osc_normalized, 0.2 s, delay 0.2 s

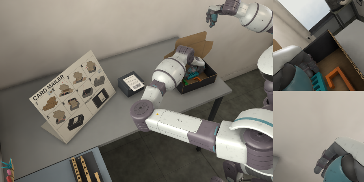R 708 -550 212, 13 -11 -98, 76 -63 17, 24, tips 22 36 153, 30 80 154, 5 81 154. L 600 -245 26, 14 -5 -99, 30 95 0, 92, tips 22 -1 153, 29 -114 155, 6 -113 155. Base. Camera 126 790 1081, 45 -48 -75, -73 -68 0

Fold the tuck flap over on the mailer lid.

[0.000, 0.000, 0.000, 0.000, 0.000, 0.000, 0.59, 0.000, 0.000, 0.000, 0.000, 0.000, 0.000, 0.000, 0.000, 0.000, 0.000, 0.000, 0.000, 0.000, 0.000, 0.000, -0.64, -0.001, -0.008, 0.000, 0.000, 0.000, 0.000, 0.000, 0.000, 0.000, 0.000, 0.000, 0.000]
